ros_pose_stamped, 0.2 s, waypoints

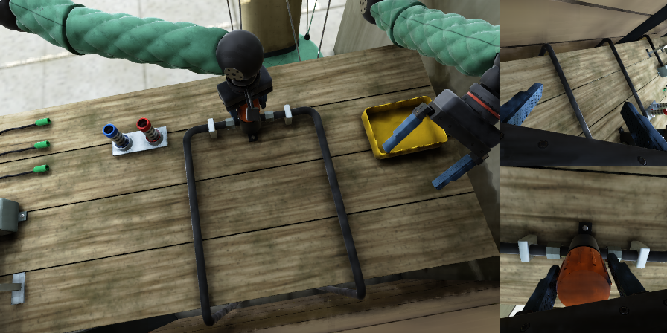R 590 -216 90, -1 1 -100, 25 -97 -1, 64. L 845 43 239, 35 -68 -64, -62 -69 39, 110. Camera 980 -245 809, -32 0 -95, 20 98 -6
right_pose: {position: {x: 0.5904, y: -0.2161, z: 0.0904}, orientation: {x: -0.992, y: -0.126, z: 0.002, w: 0.003}}
right_gripper: {position: 0.0640}
left_pose: {position: {x: 0.8452, y: 0.0430, z: 0.2388}, orientation: {x: 0.871, y: -0.251, z: 0.291, w: 0.306}}
left_gripper: {position: 0.1100}

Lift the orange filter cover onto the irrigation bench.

right_pose: {position: {x: 0.5906, y: -0.2164, z: 0.0907}, orientation: {x: -0.994, y: 0.109, z: -0.002, w: 0.002}}
left_pose: {position: {x: 0.8450, y: 0.0430, z: 0.2384}, orientation: {x: 0.871, y: -0.251, z: 0.292, w: 0.307}}
